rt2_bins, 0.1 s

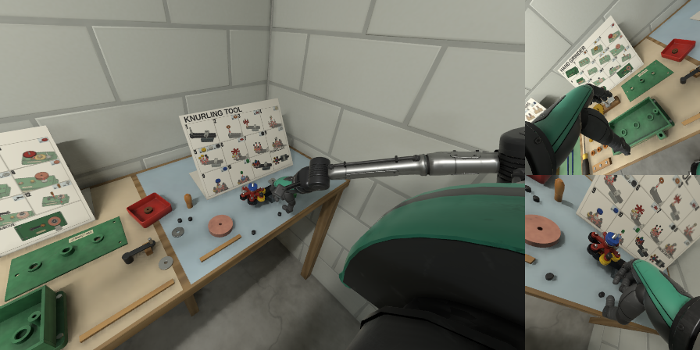R 415 -398 895, 0 0 -100, 99 -11 0, 13, tips 17 27 107, 17 67 108, 6 43 74, -10 40 66, -21 39 59. L 439 264 1102, 0 0 -100, -100 0 0, 96, tips 15 12 123, 21 -106 124, 4 -106 125, -13 -107 122, -28 -104 102. Base. Head -38 34. Camera 101 -54 1370, 61 -50 -61, -61 -79 4

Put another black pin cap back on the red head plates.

0 128 128 125 128 128 128 221 128 128 128 128 128 128 128 128 128 128 128 128 128 128 128 128 128 128 128 128 128 0 128 128 128 128 128 128 128 128 128 128 128 128 128 128 128 128 128 128 128 128
